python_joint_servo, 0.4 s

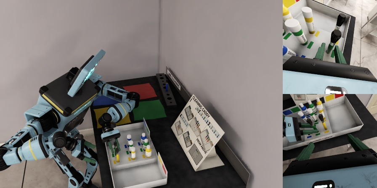R joints 128 87 -83 136 -91 50 -166, 468 -272 153, 61 48 -64, 62 -78 0, 110. L joints 113 10 -87 111 -148 72 -109, 516 -125 76, 66 -48 -57, -59 -81 -1, 31. Torso joints 341. Base. Camera 1242 -1085 1216, -42 74 -53, 88 48 -2
right.servo_j([2.228, 1.516, -1.441, 2.366, -1.595, 0.867, -2.893])
right.gripper.move(0.110)
left.servo_j([1.975, 0.179, -1.515, 1.943, -2.586, 1.263, -1.909])
left.gripper.move(0.031)
torso.move(0.341)
base.move(0.000, 0.000, 0.000)

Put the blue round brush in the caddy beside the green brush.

left.servo_j([2.012, 0.215, -1.480, 2.049, -2.539, 1.337, -1.887])
